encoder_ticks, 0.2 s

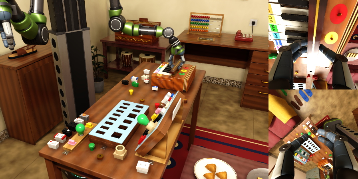R joints 47 21 124 24 -109 159, 423 -520 1270, -1 0 -100, -99 17 1, 24, tips 0 -21 145, 12 20 147, -12 20 147. L joints 38 -1 89 12 -50 162, 440 471 925, 0 -2 -100, 91 40 0, 25, tips 0 22 145, 12 -21 147, -12 -21 146. Torso joints 832. Base. Camera 1355 -752 1511, -66 60 -45, 67 74 0
2577,2283,3461,2319,802,3853,24,0,-21,145,12,20,147,-12,20,147,2475,2033,3065,2190,1481,3890,25,0,22,145,12,-21,147,-12,-21,146,832,0,0,2048

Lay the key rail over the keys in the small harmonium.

2577,2283,3461,2319,803,3853,24,0,-21,145,12,20,147,-12,20,147,2476,2035,3053,2191,1491,3888,10,0,9,141,12,-11,144,-12,-10,143,832,0,0,2048
